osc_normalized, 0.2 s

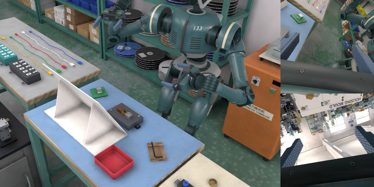R 403 -321 364, 94 16 -29, -14 99 7, 110. L 444 104 257, -22 -95 -23, -91 12 40, 110. Base. Camera 1481 625 956, -68 -45 -58, -57 82 2

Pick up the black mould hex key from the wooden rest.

[0.000, 0.000, 0.000, 0.000, 0.000, 0.000, -1.00, 0.000, 0.000, 0.000, 0.000, 0.000, 0.000, -1.00, 0.288, -0.166, -0.151]
